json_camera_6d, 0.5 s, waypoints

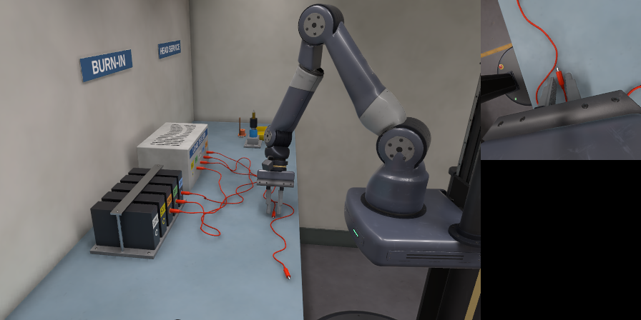R 102 152 1087, -6 100 0, -99 -6 11, 21. Camera 557, 1 -93 -37
{"arm": {"position": [0.102, 0.152, 1.087], "rotation": [-0.109, -0.006, -0.994, -0.992, -0.055, 0.110], "gripper": 0.021}}

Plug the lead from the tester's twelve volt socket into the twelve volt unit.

{"arm": {"position": [0.102, 0.152, 1.087], "rotation": [-0.110, -0.006, -0.994, -0.992, -0.055, 0.110], "gripper": 0.000}}
